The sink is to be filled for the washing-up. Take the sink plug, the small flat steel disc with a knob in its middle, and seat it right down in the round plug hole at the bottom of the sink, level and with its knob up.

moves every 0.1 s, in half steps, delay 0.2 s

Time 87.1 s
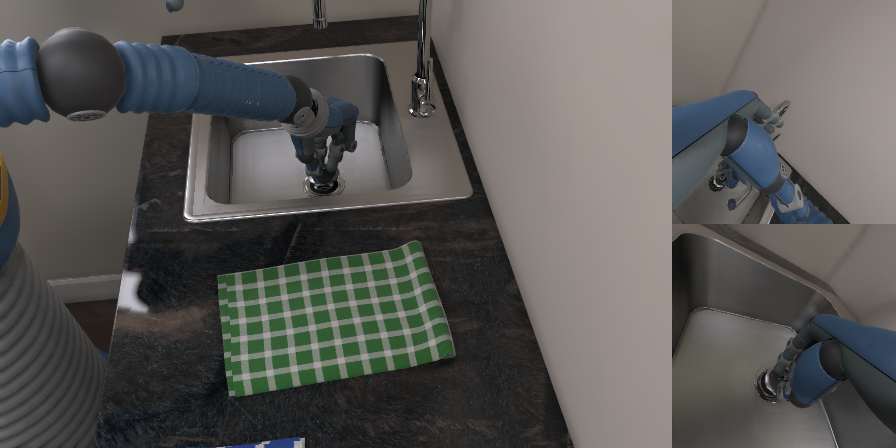C543 R479747557501600504542496591013t523554698i542595700m511590698r481569590e411621451 L446629531568539438433497426154t526517696i537333699m507332700r478331694e352547631

R498524498
R496520499
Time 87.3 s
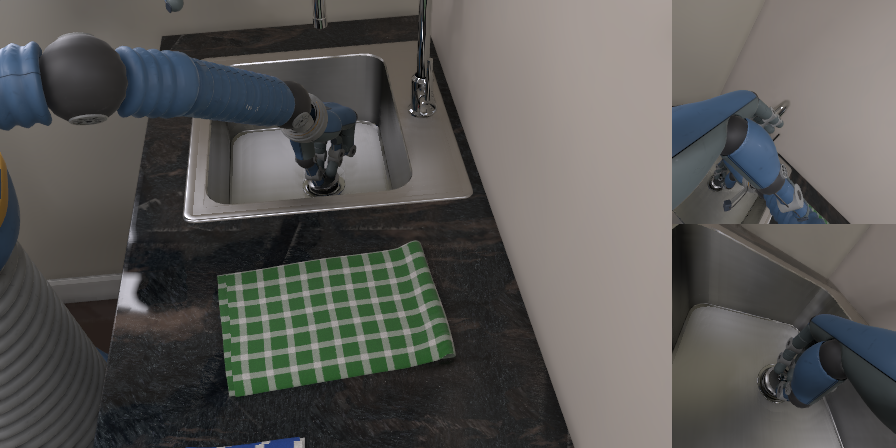C543 R479751557502600505542495590013t523554698i542595700m511590698r481569590e411624452 L446629530568539438433497426154t526517696i537333699m507332700r478331694e352547631

R496518499
R496516499
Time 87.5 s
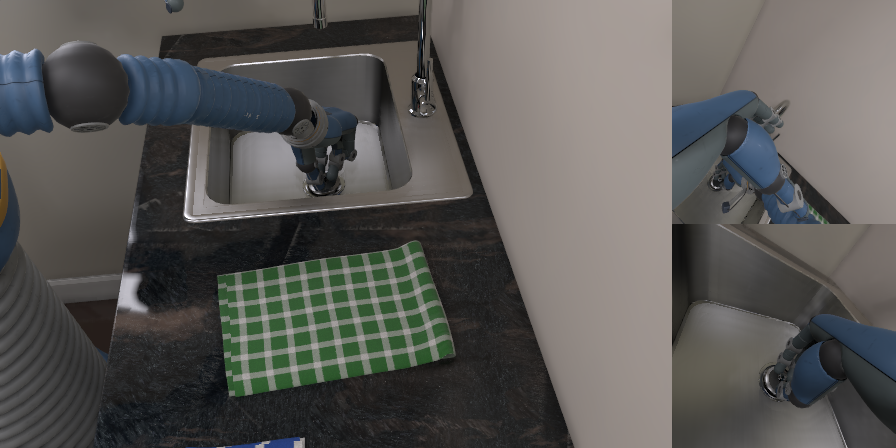C543 R479752557502600505542494590013t523553698i542595700m511590698r481569590e411626452 L446629530568539438433497426154t526517696i537333699m507332700r478331694e352547631

R495522497
R495526497
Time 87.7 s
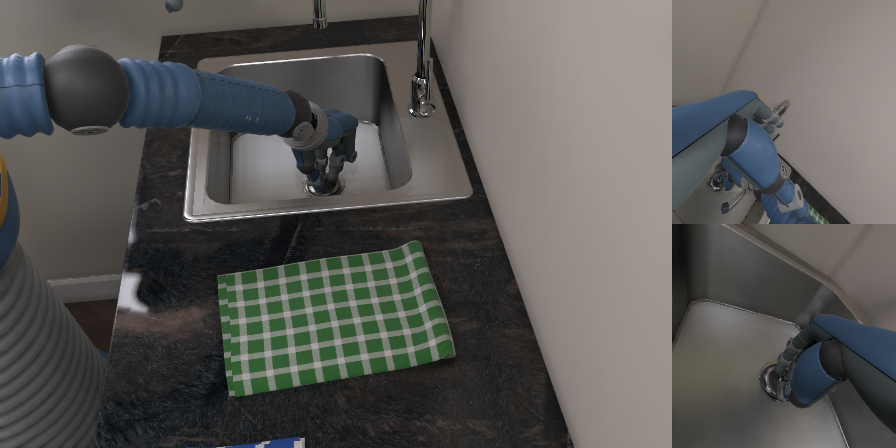C543 R480753557502600505543494590013t523553698i542595700m511590698r481569590e411627452 L446629530568539438433497426154t526517696i537333699m507332700r478331694e352547631

hold
hold
